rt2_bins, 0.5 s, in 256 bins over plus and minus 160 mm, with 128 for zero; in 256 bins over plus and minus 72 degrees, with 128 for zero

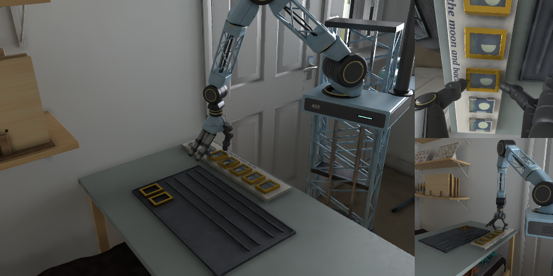R 403 -408 54, -1 -1 -100, 97 -25 0, 68, tips 0 -48 174, 30 125 157, 0 44 174, -30 121 160. Base. Camera 1634 594 882, -68 -59 -43, -64 77 -3

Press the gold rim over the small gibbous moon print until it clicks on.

0 128 128 125 128 128 128 168 128 131 124 128 128 128 128 124 122 128 128 128 128 128 128
